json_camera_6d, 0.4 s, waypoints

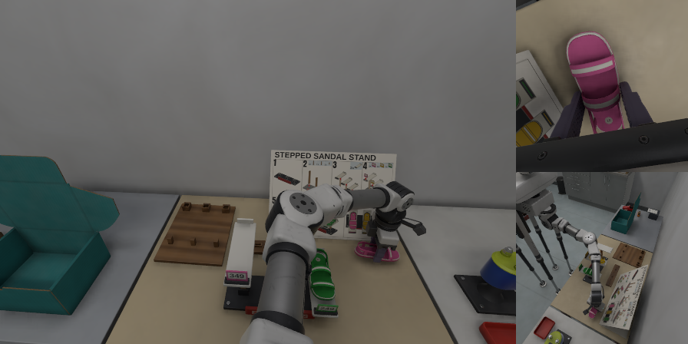R 373 252 780, 0 84 54, -17 54 -83, 46. Base. Camera 672, 0 -83 -56
{"arm": {"position": [0.373, 0.252, 0.780], "rotation": [0.986, 0.088, -0.144, -0.168, 0.538, -0.826], "gripper": 0.046}, "base": [0.000, 0.000, 0.000]}

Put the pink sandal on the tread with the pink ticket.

{"arm": {"position": [0.342, 0.166, 0.713], "rotation": [0.890, 0.243, -0.385, -0.455, 0.491, -0.743], "gripper": 0.045}, "base": [0.000, 0.000, 0.000]}
